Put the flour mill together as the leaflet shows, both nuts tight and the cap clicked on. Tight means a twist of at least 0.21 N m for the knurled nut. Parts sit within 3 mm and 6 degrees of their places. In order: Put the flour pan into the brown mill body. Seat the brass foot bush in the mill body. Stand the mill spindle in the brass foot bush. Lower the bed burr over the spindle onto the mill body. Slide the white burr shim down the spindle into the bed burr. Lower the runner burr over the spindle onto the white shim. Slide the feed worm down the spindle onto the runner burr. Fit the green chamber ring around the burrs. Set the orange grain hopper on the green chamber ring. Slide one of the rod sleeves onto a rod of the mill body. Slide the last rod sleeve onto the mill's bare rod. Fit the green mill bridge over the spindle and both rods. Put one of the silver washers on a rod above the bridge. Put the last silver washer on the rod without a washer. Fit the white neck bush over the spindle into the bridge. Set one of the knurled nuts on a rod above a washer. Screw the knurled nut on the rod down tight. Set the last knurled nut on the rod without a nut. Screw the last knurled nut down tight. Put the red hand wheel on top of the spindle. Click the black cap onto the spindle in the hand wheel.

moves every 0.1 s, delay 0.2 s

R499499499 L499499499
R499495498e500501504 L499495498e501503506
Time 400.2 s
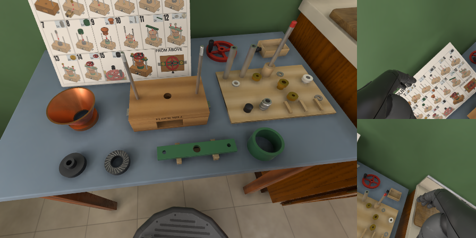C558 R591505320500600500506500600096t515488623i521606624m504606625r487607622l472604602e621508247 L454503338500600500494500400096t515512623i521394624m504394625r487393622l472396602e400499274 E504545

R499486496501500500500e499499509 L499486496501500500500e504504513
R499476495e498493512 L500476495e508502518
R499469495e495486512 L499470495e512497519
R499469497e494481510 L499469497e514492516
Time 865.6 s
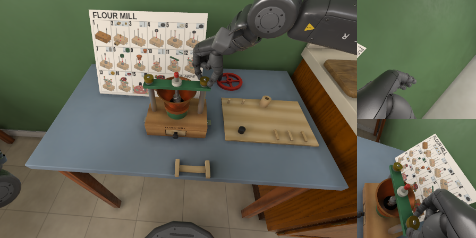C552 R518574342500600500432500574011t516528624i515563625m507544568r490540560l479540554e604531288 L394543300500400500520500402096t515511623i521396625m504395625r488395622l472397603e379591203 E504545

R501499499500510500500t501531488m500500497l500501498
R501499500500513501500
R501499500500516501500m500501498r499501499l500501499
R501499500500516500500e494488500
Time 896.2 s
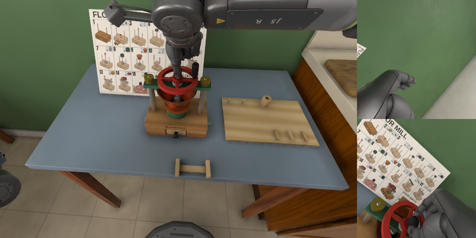C552 R500567342503600504507496600006t515533624i516561625m507545562r490543556l478542551e574516296 L394542300500400500520500402096t515511623i521396625m504395625r488395622l472397603e379591203 E504545

R500506500
R500507500
R501508500
hold
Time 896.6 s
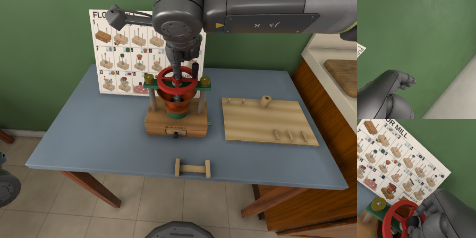C552 R499568343502600504507496600006t515533623i516561625m507545562r490543556l478542551e574517297 L394542300500400500520500402096t515511623i521396625m504395625r488395622l472397603e379591204 E504545

Rt506530487
hold
hold
R501500501500500500500
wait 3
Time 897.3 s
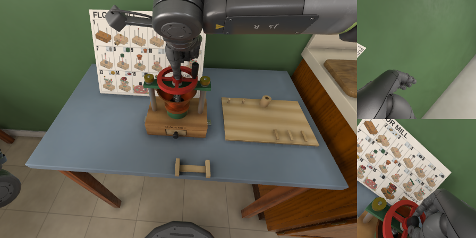C552 R499568343502600504507495600006t515533624i516561625m507545562r490543556l478542551e574517297 L394542300500400500520500402096t515511623i521396625m504395625r488395622l472397603e379591204 E504545

hold
R501499500
hold
hold
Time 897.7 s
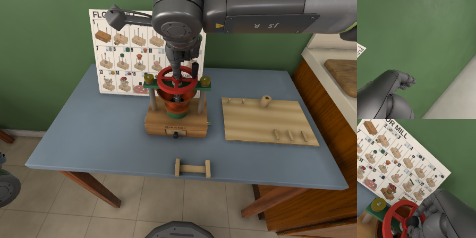C552 R499568343502600504507495600006t516533624i516561625m507545562r490543556l478542551e574517297 L394542300500400500520500402096t515511623i521396625m504395625r488395622l472397603e379591204 E504545

hold
R501500500t503525491i504474489
R501503500t501510497i501490497
R501507499499500500500t500499500i499500500
R501508499i499501500
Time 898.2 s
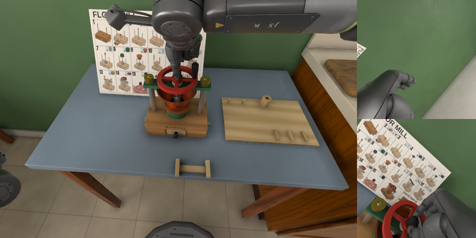C552 R499568343502600504507495600006t516532624i517561625m507545562r490543556l478542551e574517297 L394542300500400500520500402096t515511623i521396625m504395625r488395622l472397603e379591203 E504545

Rt501499500i500502500
Rt500498500i500502500
Rt500495500i500505500m500500501r500499501l500500501
Rt500492500i500508500m500499505r500498503l500499503
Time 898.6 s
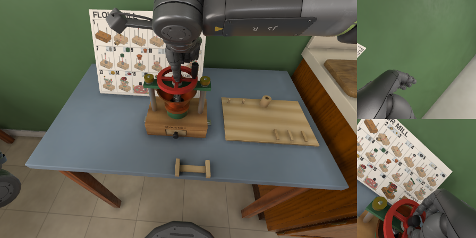C552 R499569343502600504507496600009t515530624i516563625m507545562r490543556l478542551e574517297 L394542300500400500520500402096t515511623i521396625m504395625r488395622l472397603e379591204 E504545

Rt500492500i500508500m500498507r500497504l501497504
Rt500494501i499504500m500498508r500499506l501498505
Rt500495501i499501500m500500506r500499505l500499503
Rt500500501m500501505r500500505l500500505
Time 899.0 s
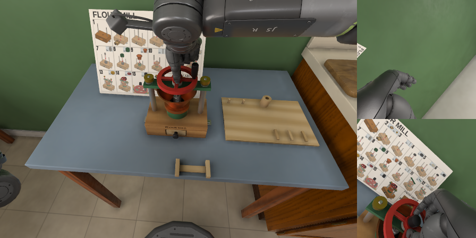C552 R499570343502600504507496600018t515524623i516571625m507544567r490541559l478540553e574518297 L394542300500400500520500402096t515511623i521396625m504395625r488395622l472397603e379591203 E504545

R501499499t501507499i501494499m500501502r500500502l500500502
R502494500t501513498i502488498m500500497r500501498l501501499
R503486500t501515497i502486497r500500497
R511479500t499495501i499504501m499500502r500500502l500500502
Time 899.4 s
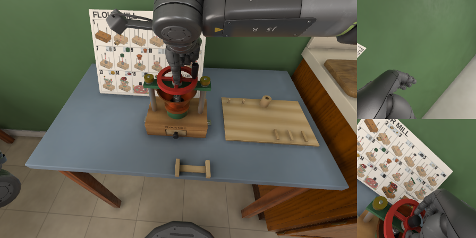C552 R499570342503600503507497600016t516526624i516569625m507544573r490540565l478539558e574517297 L394542300500400500520500402096t515511623i521396625m504395625r488395622l472397603e379591204 E504545

R521477498t499491502i498508502m499500502r500500502l500500502
R536481495500501501500t499490501i498509501m500500502r500500502l500500502
R546487492500502502500t500496500i500502500m500500501r500500501
R555493488500505505500t500499500
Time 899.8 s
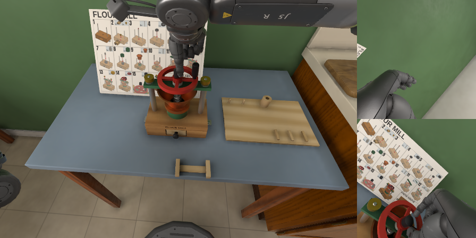C552 R503564342502600504507496600015t515526624i515568625m506544573r490541565l479539559e577515295 L394542300500400500520500402096t515511623i521396625m504395625r488395622l472397603e379591203 E504545

R560498485500506507500t500501500
R562501483500507508500
R563502483500507508500t500501500
R563502483500508508500e555518458
